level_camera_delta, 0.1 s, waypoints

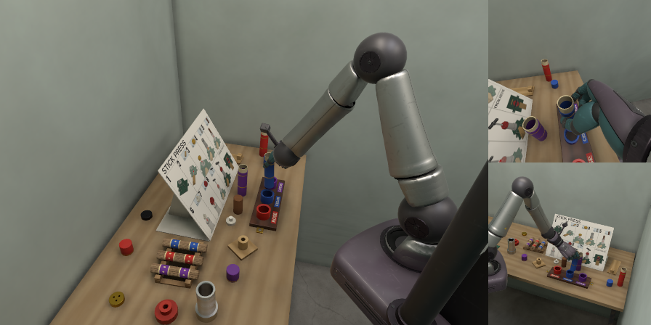R 115 660 921, -44 81 39, 67 0 75, 18, tips 14 25 124, 14 70 125, 6 45 63, -10 43 56, -22 42 51. Base. Camera 834, 2 58 81, 100 -4 0

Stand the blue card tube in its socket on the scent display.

R494508484499500499485t501512497i502488497m500500500r500499500l500500500 B500500500
